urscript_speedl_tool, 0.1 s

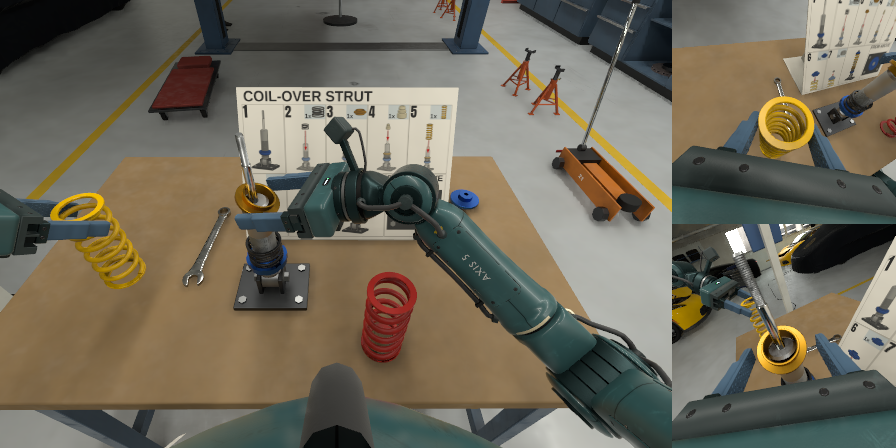R -105 307 352, -93 27 25, 28 9 96, 84. L -355 321 330, 39 65 65, 86 0 -51, 64. Base. Head 0 45. Camera 521, 0 71 71, 100 0 0

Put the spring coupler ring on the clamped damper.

speedl(in_tool([0.010, -0.002, 0.001, 0.08, 0.15, -0.06]), a=5) # right
rq_move(60) # right
speedl(in_tool([0.000, 0.000, 0.000, 0.00, 0.00, 0.00]), a=5) # left
rq_move(129) # left
set_base([0.000, 0.000, 0.00])
set_head([0.00, 0.00])
